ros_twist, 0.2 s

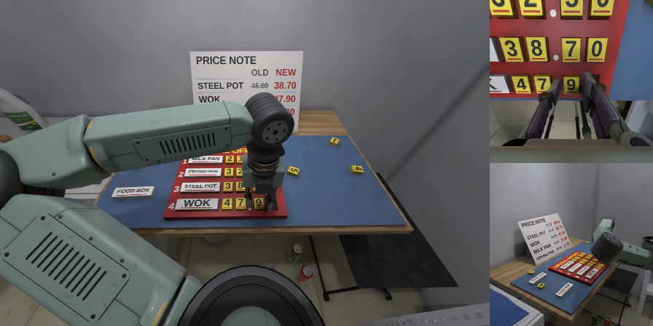R 498 -11 49, 0 0 -100, 9 -100 0, 36. Base. Head 4 46. Camera 236 6 460, 69 5 -72, 8 -100 0

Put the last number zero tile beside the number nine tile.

twist: {linear: {x: 0.013, y: 0.018, z: 0.069}, angular: {x: 0.00, y: 0.00, z: 0.11}}
gripper: {position: 0.036}
cmd_vel: {linear: {x: 0.000, y: 0.000}, angular: {z: 0.00}}
head: {pan: 0.00, tilt: 0.00}
